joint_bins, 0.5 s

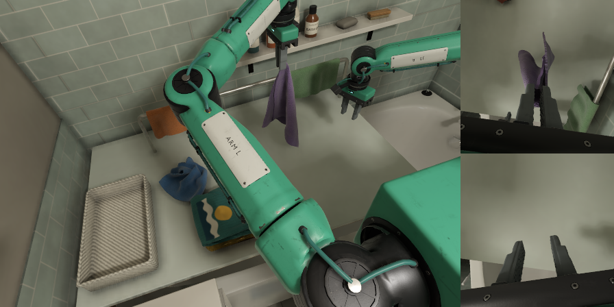R joints 95 37 -107 94 -87 76 -53, 624 -188 145, 0 0 -100, 94 34 0, 36. L joints 104 17 -85 71 100 -103 -35, 670 64 392, 0 0 -100, 100 -1 0, 9. Torso joints 697. Base. Camera 4 368 820, 66 -10 -74, -29 -95 -13

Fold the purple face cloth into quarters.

128 133 128 128 128 128 128 83 127 107 130 100 123 126 87 12 128 128 128 128
